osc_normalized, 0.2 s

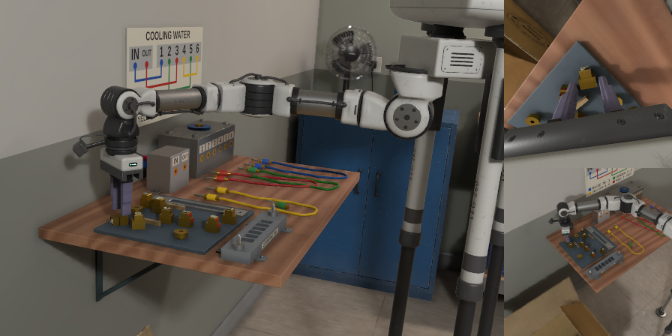R 888 35 47, 0 0 -100, 46 -89 0, 35. Base. Camera 847 1292 470, -18 -95 -25, -98 17 6

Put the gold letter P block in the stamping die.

[-0.003, 0.000, -0.049, 0.000, 0.000, 0.000, 0.37, 0.000, 0.000, 0.000]
